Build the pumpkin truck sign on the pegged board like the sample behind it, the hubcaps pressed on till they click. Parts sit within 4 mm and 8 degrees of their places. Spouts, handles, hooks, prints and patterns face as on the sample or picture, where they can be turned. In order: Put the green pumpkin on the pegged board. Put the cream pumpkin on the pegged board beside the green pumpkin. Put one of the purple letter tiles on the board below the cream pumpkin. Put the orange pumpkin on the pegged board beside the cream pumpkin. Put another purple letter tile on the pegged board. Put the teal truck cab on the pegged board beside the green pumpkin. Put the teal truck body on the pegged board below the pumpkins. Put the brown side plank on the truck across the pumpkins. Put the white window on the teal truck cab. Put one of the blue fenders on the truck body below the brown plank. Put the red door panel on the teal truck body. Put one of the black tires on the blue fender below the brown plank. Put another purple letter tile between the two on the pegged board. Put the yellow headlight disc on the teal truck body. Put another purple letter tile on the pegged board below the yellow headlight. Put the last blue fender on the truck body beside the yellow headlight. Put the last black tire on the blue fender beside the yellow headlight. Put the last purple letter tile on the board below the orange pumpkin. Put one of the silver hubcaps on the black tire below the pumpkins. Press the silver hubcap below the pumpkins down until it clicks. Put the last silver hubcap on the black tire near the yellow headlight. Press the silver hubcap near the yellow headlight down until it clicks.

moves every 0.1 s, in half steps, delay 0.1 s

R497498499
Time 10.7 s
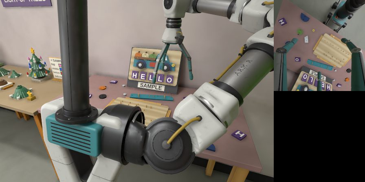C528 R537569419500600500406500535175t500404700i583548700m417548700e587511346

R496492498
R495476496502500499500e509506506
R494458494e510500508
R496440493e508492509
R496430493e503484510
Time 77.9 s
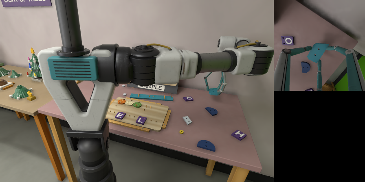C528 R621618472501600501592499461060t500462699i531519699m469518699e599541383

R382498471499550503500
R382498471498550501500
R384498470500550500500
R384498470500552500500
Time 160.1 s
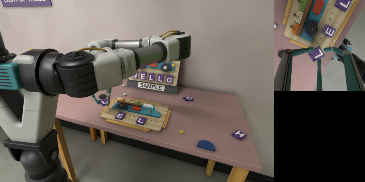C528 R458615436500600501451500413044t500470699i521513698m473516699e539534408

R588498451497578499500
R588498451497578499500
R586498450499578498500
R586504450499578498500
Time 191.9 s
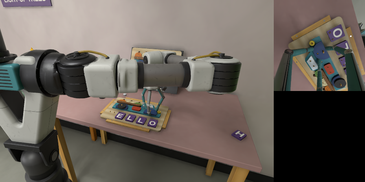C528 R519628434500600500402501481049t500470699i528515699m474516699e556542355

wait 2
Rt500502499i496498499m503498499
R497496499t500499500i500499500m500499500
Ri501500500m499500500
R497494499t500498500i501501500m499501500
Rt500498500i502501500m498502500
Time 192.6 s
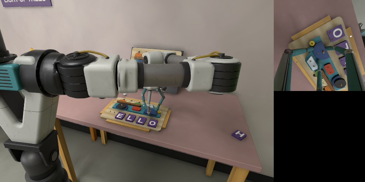C528 R519628435500600500402500481051t500468699i529515699m473516699e556542355

R496490498t500497500i502501500m498502500
R496476498500498500500t500496500i502501500m497501500
R494458501500494500500i501501500
R474438516500472500500i500501500m498500500
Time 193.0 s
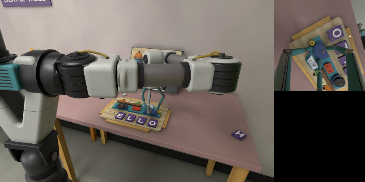C528 R519626434500600500402500480058t500464699i532517699m470518699e556542354

R450428533500448500500e500480549
R420440553500426500500i500501500e494474586
R398458567499414498500
R385478577500408500500
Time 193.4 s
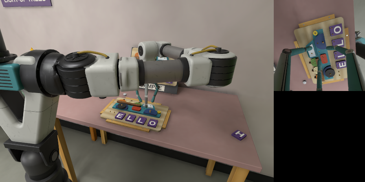C528 R511616440500600500412500453059t500463699i531518699m469518699e555539361

R379490578500406500500
R378496581500406500500
R377498579500406500500e453488634
R377498582500406500500e443486633
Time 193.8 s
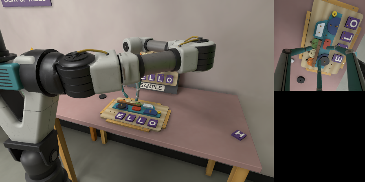C528 R492615453501600500446500416059t500463699i531518699m469518699e551536384

R377498582500408500500e434488629
R377498579501408502500e427492622
R377498579501406502500
R377498579501406502500
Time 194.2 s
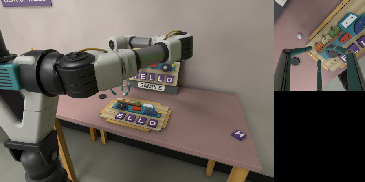C528 R473615466501600499495499400059t500463699i531518699m469518699e540534406

R377498582501406502500
R378502581501406502500
R382512576501410502500
R399532564503424501500
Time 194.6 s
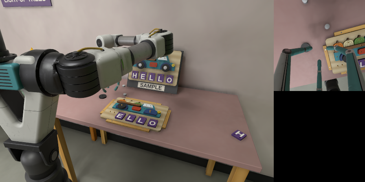C528 R454615479500600499546499411059t500463699i531518699m469518699e525534424

R421550551503444501500
R450558530503466501500
R474550516
R490536506
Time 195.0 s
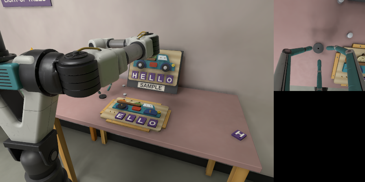C528 R442623488500600500570499429059t500463699i531518699m469518699e513538434

R496520500
R499510498
hold
hold
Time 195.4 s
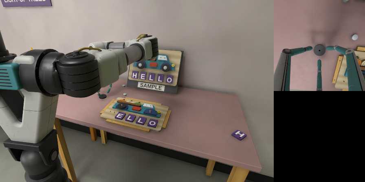C528 R441627488500600500571500430059t500463699i531518699m469518699e511541435

hold
hold
R499510498
R499520498499500498500
R499528498
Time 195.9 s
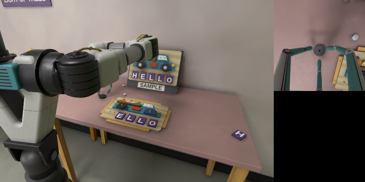C528 R441628488500600500571500430059t500463699i531518699m469518699e512541435

R497528499
R499522498
R499516498e500504500
hold
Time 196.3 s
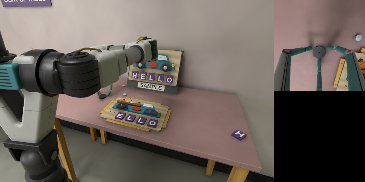C528 R442632488501600500571499430059t500463699i531518699m469518699e511543435

hold
Rm499501501
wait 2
Rt500505500i496498500m504498500
Rt500511500i491495500m509495500
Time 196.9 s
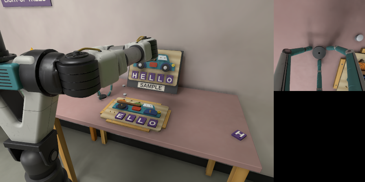C528 R442633488500600500571500430059t500464699i531518699m469518699e511543435

Rt500511500i490495500m510494500
Rt500501500i499499500m502499500
Rt500503498i494496498m506496498
Ri493496498m507496498
Rt500507499i492495498m509495498
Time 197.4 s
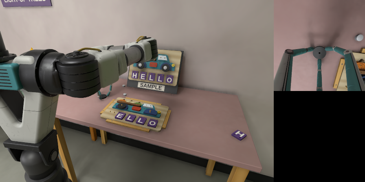C528 R441633488500600500571500430048t500470699i526515699m473516699e511543435

hold
hold
hold
R499482498
R500460496
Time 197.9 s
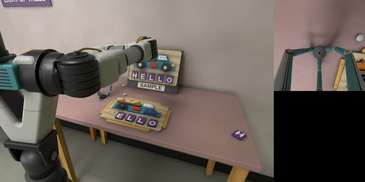C528 R441633488500600500571500430047t500471699i526515699m474516699e511543435

R508426490501500502500
R523404479
R549408458
R576428437500502500500
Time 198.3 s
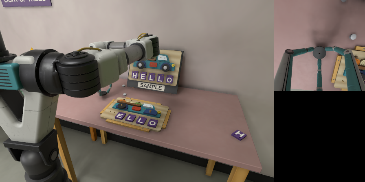C528 R443624487500600500571500430047t500471699i526515699m474516699e513539434

R598458422
R610478415
R614492410e597496394
R614496410
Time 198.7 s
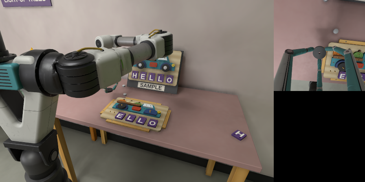C528 R457615476500600501571501429047t500471699i526515699m474516699e527535422

R614496410
R613498408
R614498407
R614498407
